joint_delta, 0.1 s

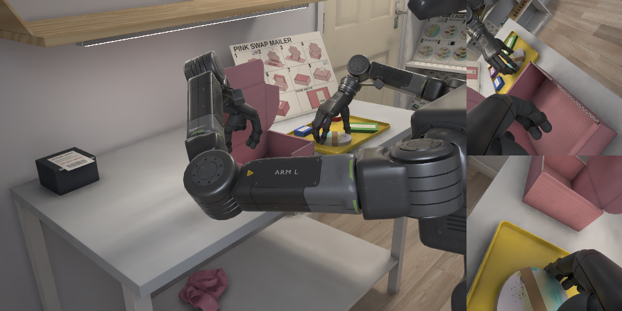R joints 75 52 -51 70 102 -84 -63, 573 -333 19, 1 0 -100, 26 96 0, 96, tips 14 -9 124, 21 103 125, 4 102 126, -12 98 122, -28 97 106. L joints 88 27 -52 79 95 -92 -52, 564 94 127, 14 3 -99, 15 99 5, 50, tips 15 -14 124, 24 -79 125, 7 -79 125, -10 -40 67, -22 -39 60. Torso joints 171. Base. Camera -177 835 549, 66 -64 -39, -71 -70 -5

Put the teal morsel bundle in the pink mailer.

R499498498499499499501486t502534504i499479504m500489500r500499500l501500500 L500500500499500500500499t500500500i500500500m500500500r500500500l500500500 B500500500
